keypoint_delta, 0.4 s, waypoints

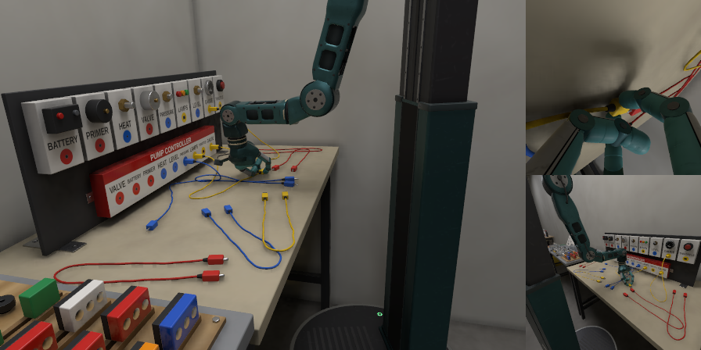R -26 363 1187, 42 71 56, 43 -71 57, 23, tips 0 27 114, 14 8 150, -14 8 150. Base. Camera 372, -1 30 95, 100 5 0

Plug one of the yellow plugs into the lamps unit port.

R500486500506490509494511492t500500499i482489488m518489488 B500500500
